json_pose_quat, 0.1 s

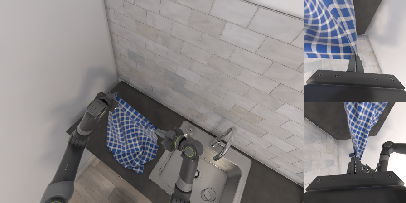R 626 96 507, 10 88 -47, -99 11 -1, 2. L 643 419 529, 72 31 -63, -14 94 31, 2. Camera 313 -25 1267, 49 28 -83, 56 -83 6
{"right": {"position": [0.626, 0.096, 0.507], "rotation": [0.383, -0.575, 0.638, 0.341], "gripper": 0.002}, "left": {"position": [0.643, 0.419, 0.529], "rotation": [0.398, 0.000, 0.902, 0.170], "gripper": 0.002}}

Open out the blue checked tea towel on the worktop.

{"right": {"position": [0.624, 0.097, 0.510], "rotation": [0.384, -0.575, 0.636, 0.343], "gripper": 0.000}, "left": {"position": [0.641, 0.421, 0.535], "rotation": [0.402, 0.000, 0.901, 0.166]}}
